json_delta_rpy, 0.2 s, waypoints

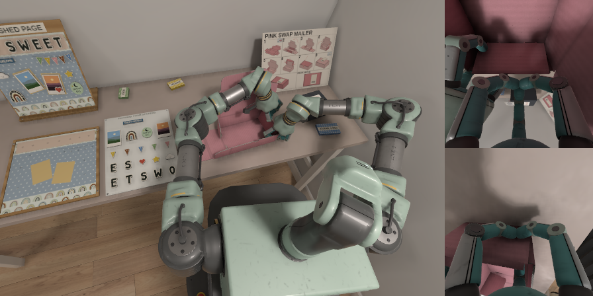R 513 -168 19, 18 9 -98, -94 31 -14, 13, tips 0 -11 129, 6 -1 128, -22 14 132. L 579 -150 91, 11 -44 -89, 72 65 -23, 0, tips 0 9 133, 7 -3 133, -6 -3 134. Base. Camera -26 175 822, 52 -11 -85, -10 -99 7

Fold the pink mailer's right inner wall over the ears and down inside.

{"right": {"position": {"x": -0.1, "y": 0.1, "z": 0.3}, "rotation": {"roll": -0.1, "pitch": -0.1, "yaw": 0.1}, "grip": 0.00, "thumb": {"thumb_x": 0.0, "thumb_y": 10.2, "thumb_z": -7.1}, "index": {"index_x": -16.8, "index_y": -5.0, "index_z": -14.7}, "middle": {"middle_x": 22.1, "middle_y": -14.7, "middle_z": -17.8}}, "left": {"position": {"x": 2.0, "y": -4.5, "z": -5.9}, "rotation": {"roll": -0.7, "pitch": -0.4, "yaw": -0.8}, "thumb": {"thumb_x": 0.0, "thumb_y": -2.5, "thumb_z": -1.6}, "index": {"index_x": -3.7, "index_y": 2.4, "index_z": -2.5}, "middle": {"middle_x": 4.0, "middle_y": 2.8, "middle_z": -3.5}}}
